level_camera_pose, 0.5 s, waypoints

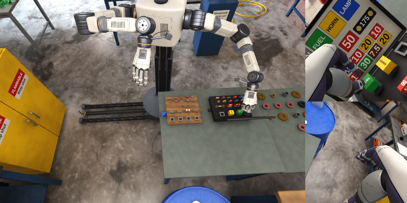R -53 638 525, 0 100 0, -21 0 -98, 96, tips 15 -12 123, 21 106 124, 4 106 125, -13 107 122, -28 104 102. L 566 1020 523, 1 97 -23, 33 21 92, 1, tips 15 -35 124, 16 -59 126, 6 -44 74, -10 -40 66, -22 -39 60. Base. Camera 2019, -3 86 50, 100 4 0
R487660381500600500479500402096t500500500i500500500m500500500r500500500l500500500 L642755381501597477533521592001t500500500i500500500m500500500r500500500l500500500 B500500500

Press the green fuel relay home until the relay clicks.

L641754381500600495503505600001
